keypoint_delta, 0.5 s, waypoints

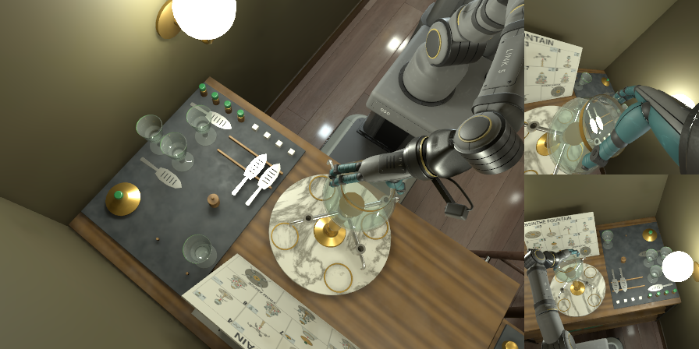R 181 628 207, 0 100 1, -99 0 15, 81, tips 13 -19 99, 18 98 99, 3 98 101. Base. Camera 1044, 0 94 34, 100 0 0

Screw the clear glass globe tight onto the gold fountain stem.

R504501500456499599543499401t499499499i500499500m500500500 B500500500
